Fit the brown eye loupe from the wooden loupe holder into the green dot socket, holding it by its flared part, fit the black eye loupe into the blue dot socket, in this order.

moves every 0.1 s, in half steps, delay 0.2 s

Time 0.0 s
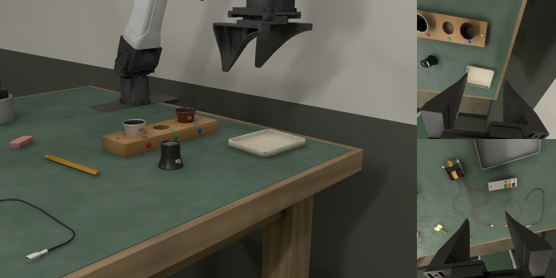C516 R401535363501600500575499566075 L511535461500600499574501567075

hold
L500500497497506500500
L499500493493516498497
L495500491490530498500
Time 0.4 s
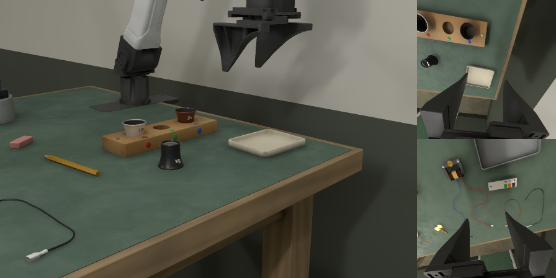C516 R401535363501600500575499566075 L511535461500600499575501567075

L490500490487542497500
L482500491486552499500
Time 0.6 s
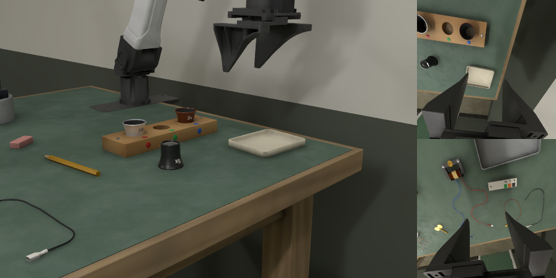C516 R401535363501600500575499566075 L511536461500600498577501564072

L478502492486556499495
L476504493486558499500
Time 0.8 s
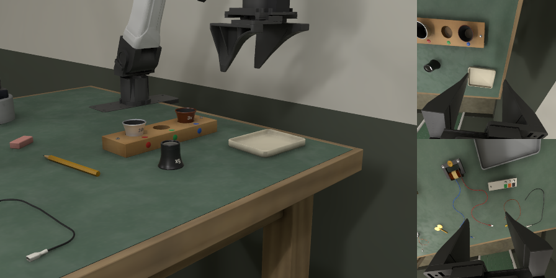C516 R401535363501600500575499566075 L510536461500600496583502556072

L476504493485560497500
L478504492485560497500
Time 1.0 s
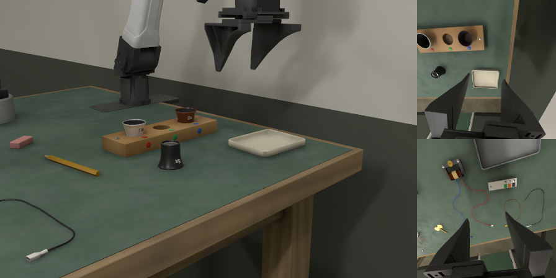C516 R401535363501600500575499566075 L507536461499600494590503544067

L478504492485560497496
L478504492483560498500
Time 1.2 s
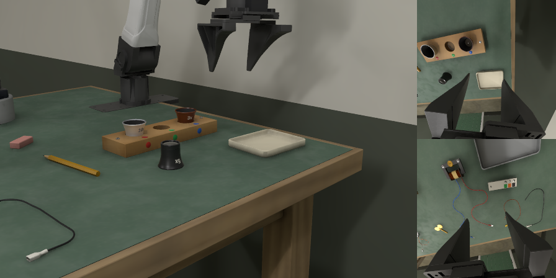C516 R401535363501600500575499566075 L505536461499600492595504532067

L477504491484560500500
L477504491484560500500
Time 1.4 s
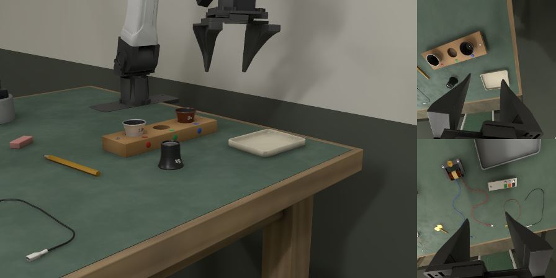C516 R401535363501600500575499566075 L503537461497599489599505516063

L475504492486560499495
L475504492486560499500
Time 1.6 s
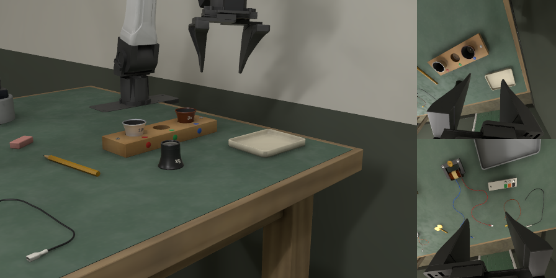C516 R401535363501600500575499566075 L501537461496599487600505506063

L474504493486560499500
L475504492486560499500
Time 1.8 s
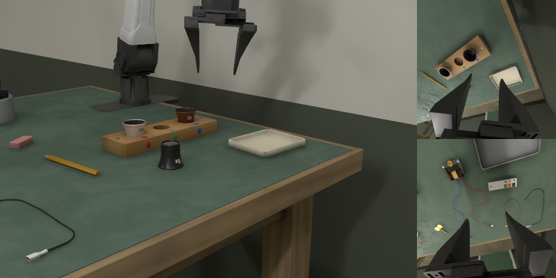C516 R401535363501600500575499566075 L499537461494599485600505493058

L472504492483560498496
L472504492483560498500
